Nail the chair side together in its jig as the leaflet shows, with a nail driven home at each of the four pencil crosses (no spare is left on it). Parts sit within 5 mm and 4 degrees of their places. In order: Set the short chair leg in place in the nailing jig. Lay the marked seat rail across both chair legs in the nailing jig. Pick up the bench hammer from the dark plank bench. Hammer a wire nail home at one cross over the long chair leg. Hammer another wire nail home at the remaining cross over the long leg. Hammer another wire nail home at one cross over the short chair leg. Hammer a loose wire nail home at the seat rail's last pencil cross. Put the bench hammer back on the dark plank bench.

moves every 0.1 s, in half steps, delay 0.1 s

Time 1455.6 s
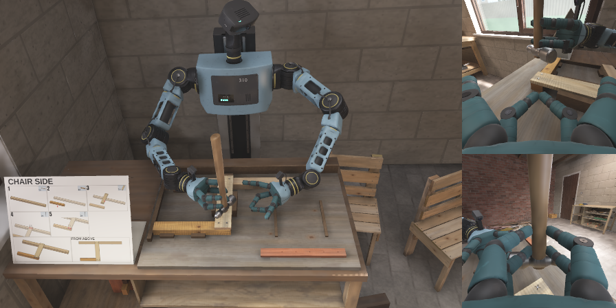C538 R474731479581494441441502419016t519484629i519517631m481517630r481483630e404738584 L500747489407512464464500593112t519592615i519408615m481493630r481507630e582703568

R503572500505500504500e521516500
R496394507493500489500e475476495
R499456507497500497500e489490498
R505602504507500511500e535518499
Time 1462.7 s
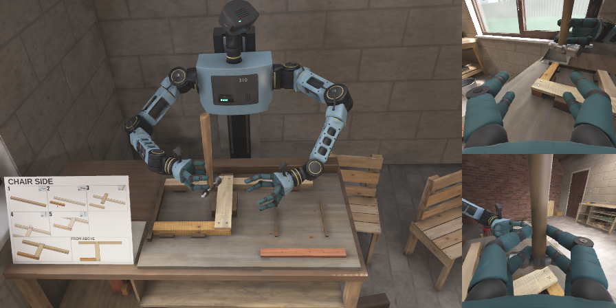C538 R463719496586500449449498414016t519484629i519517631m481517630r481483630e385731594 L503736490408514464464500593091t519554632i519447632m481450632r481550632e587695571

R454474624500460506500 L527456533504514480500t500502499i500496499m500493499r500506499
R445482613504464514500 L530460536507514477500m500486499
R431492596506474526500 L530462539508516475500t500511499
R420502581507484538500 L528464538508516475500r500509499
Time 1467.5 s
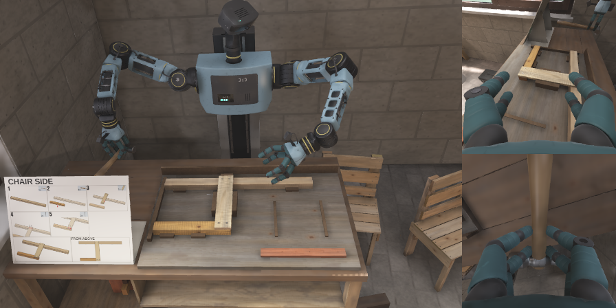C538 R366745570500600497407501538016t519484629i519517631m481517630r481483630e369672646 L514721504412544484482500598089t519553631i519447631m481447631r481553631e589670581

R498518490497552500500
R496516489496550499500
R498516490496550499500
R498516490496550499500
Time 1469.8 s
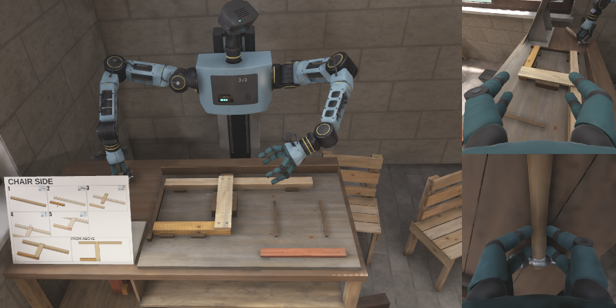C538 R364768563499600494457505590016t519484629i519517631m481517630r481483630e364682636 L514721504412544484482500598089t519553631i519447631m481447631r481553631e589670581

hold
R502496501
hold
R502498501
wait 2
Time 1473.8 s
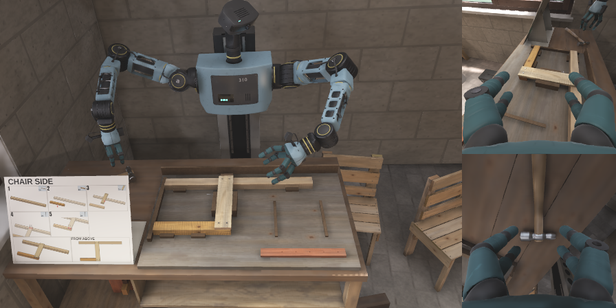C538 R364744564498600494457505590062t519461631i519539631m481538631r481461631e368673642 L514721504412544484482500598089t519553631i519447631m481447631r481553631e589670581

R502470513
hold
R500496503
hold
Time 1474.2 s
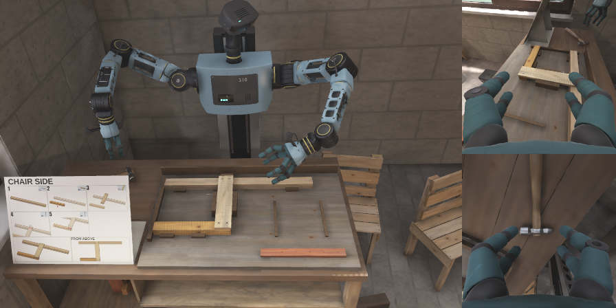C538 R364739566498600494457505590062t519461631i519539631m481538631r481461631e370669645 L514721504412544484482500598089t519553631i519447631m481447631r481553631e589670581

hold
hold
hold
hold
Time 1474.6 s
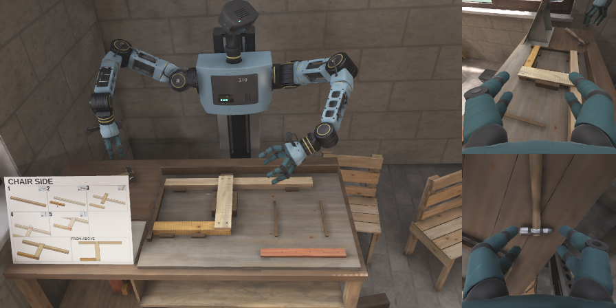C538 R364739566498600494457505590062t519461631i519539631m481538631r481461631e370669645 L514721504412544484482500598089t519553631i519447631m481447631r481553631e589670581

R500500503
hold
hold
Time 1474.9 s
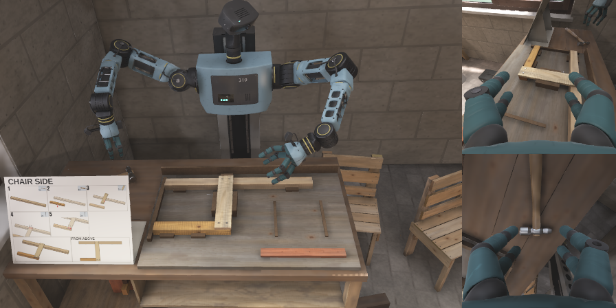C538 R364739566498600494457505590062t519461631i519539631m481538631r481461631e370669645 L514721504412544484482500598089t519553631i519447631m481447631r481553631e589670581

R502500501
hold
hold
hold
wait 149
done
